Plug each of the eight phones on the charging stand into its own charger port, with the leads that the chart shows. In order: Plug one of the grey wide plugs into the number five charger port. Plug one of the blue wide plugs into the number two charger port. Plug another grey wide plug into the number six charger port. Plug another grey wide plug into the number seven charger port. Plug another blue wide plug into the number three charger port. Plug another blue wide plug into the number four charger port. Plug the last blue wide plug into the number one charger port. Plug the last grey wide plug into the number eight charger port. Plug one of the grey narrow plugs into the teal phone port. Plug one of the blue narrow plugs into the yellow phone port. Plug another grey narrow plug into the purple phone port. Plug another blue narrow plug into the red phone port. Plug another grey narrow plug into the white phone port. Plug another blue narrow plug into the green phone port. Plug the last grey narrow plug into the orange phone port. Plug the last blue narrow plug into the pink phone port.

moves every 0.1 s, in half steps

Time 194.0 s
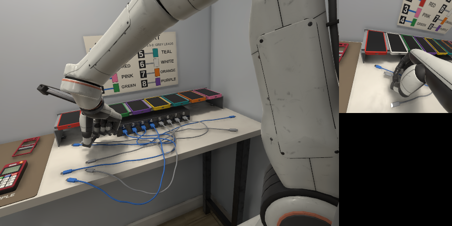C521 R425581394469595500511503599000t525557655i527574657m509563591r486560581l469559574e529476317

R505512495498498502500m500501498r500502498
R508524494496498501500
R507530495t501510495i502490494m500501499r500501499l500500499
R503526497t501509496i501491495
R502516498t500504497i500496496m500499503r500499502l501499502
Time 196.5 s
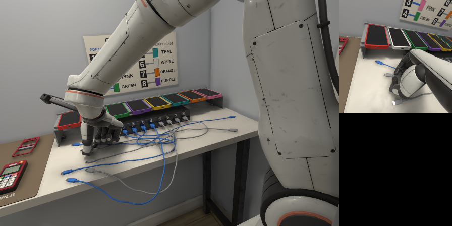C521 R424588393469595499510505599000t524549654i526577656m509562605r486557593l470555585e527477318

Ri500496500
Ri501496500
Ri501496500
Ri501496500
Rt500504499i500498499
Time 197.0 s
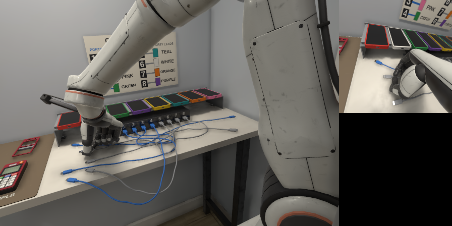C521 R424588393469595498510505599000t525550654i527572656m509562606r486557593l470555585e527477318

Rt501512496i501492495m500500496r500500497l500501497
Rt502517494i502488492m500499495r500500496l501500496
Rt501513495i502489494m500500495r500500496l501501496
Rt501513494i502488493m500500495r500500496l501501496
R502496500t501514494i502487492m500500496r500500496
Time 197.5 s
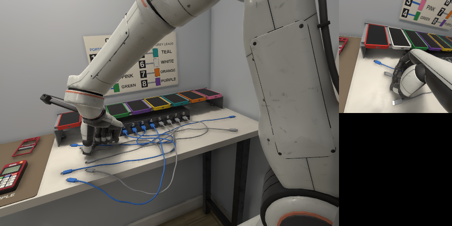C521 R425588393469595498510505599000t525554654i529572656m509562598r486557587l470557579e527477318

R502490500t501515493i501486491m500500496r499501496l500501497
R502482500t502516493i502485491m500500496r499501496l500501497
R502476500t502512495i502489493m500500496r500501496l500501497
R502472500t501509496i501491494m500500496r500501496l500501497
R502470498i501490494m500501496l500501497
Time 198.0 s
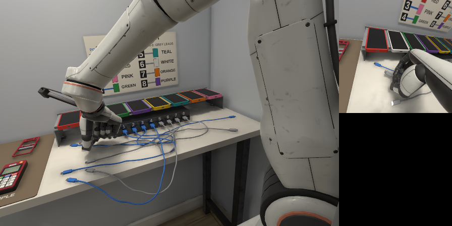C521 R424583393469595498510505599000t524555655i527571657m509562592r486558581l469559574e528476317

R502480498r499502498
Rm500502498
Rm500501499r500502499
R502498500r500502499
R502498500
R502508500
